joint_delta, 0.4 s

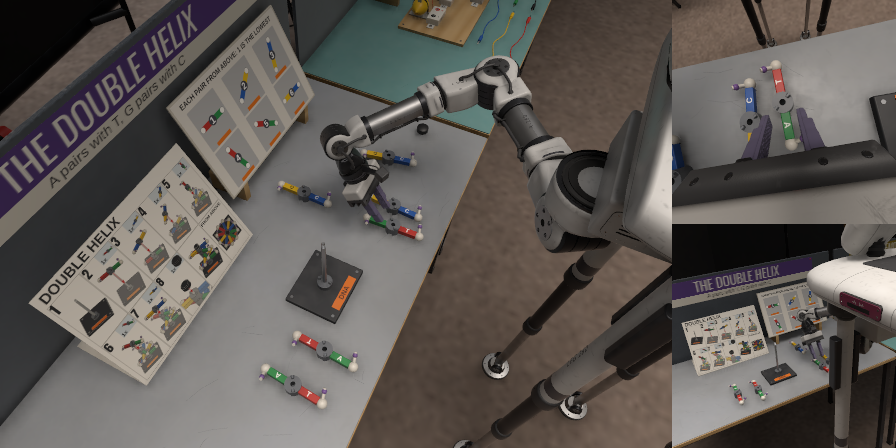R joints 58 91 -105 103 -70 99 -138, 607 -64 824, -55 -1 -84, -4 100 1, 36. Torso joints 628. Base. Camera 386 610 1803, 26 -50 -83, -89 -45 0

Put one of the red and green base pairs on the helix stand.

R492473470484467476498500 B500500500
